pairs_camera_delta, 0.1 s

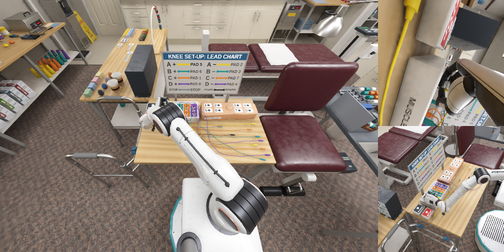R -124 -163 1078, 82 -21 53, -50 -71 49, 0, tips 23 56 153, 29 81 158, 9 64 89, -14 62 79, -31 59 72. Base. Head 0 54. Camera 864, 0 -58 -81

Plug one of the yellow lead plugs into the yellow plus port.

position x=+2 y=+2 z=+1 rotation rx=-0.3 ry=+0.2 rz=-0.1 thumb thumb_x=+2 thumb_y=+6 thumb_z=-3 index index_x=+0 index_y=-9 index_z=-5 middle middle_x=+0 middle_y=+0 middle_z=+0 ring ring_x=+0 ring_y=+0 ring_z=+0 little little_x=+1 little_y=+0 little_z=+0 | base forward=+0 left=+0 turn_left=+0.0
